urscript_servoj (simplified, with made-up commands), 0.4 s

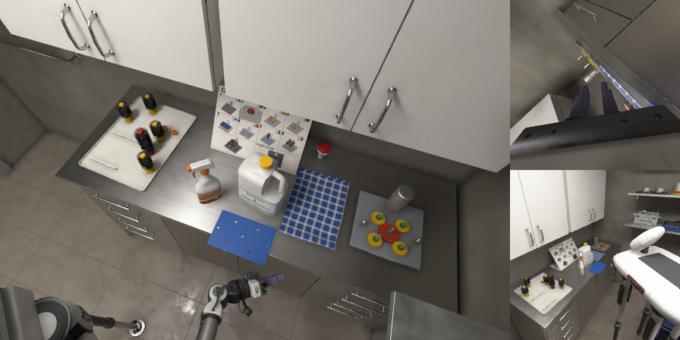R joints 76 91 -114 120 -12 -59 45, 827 -175 61, 95 -24 -19, -5 48 -88, 22. Torso joints 679. Base. Camera 608 -297 1124, 31 43 -85, 83 -55 3
servoj([1.3202, 1.5808, -1.9919, 2.0958, -0.2122, -1.0254, 0.7876])
rq_move(205)
set_torso([0.679])
set_base([0.000, 0.000, 0.0000])

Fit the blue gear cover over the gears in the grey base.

servoj([1.3377, 1.5828, -2.0931, 2.1904, -0.5114, -0.9688, 0.7398])
set_torso([0.681])
